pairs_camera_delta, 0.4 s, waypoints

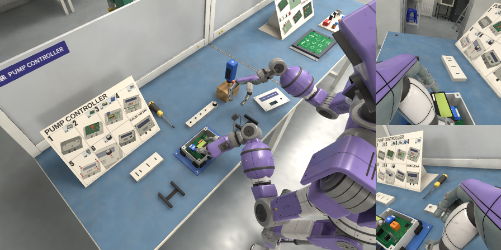R 220 -111 1130, -34 92 21, -87 -39 31, 40, tips 15 19 124, 21 74 125, 4 74 125, -12 75 122. L 63 87 1076, -53 4 84, 67 -58 45, 32, tips 16 -14 124, 15 -77 126, 6 -44 67, -10 -42 59. Base. Camera 1006, -2 -60 -80

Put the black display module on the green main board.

R: position x=+0 y=+1 z=+0 grip=+1 thumb thumb_x=+0 thumb_y=+0 thumb_z=+0 index index_x=+0 index_y=+0 index_z=+0 middle middle_x=+0 middle_y=+0 middle_z=+0 ring ring_x=+0 ring_y=+0 ring_z=+0 | L: position x=+19 y=+10 z=+19 rotation rx=-0.1 ry=+0.0 rz=-0.1 grip=-15 thumb thumb_x=+0 thumb_y=-6 thumb_z=+0 index index_x=+1 index_y=+6 index_z=-1 middle middle_x=+0 middle_y=+0 middle_z=+0 ring ring_x=+0 ring_y=+0 ring_z=+0 | base forward=+0 left=+0 turn_left=+0.0
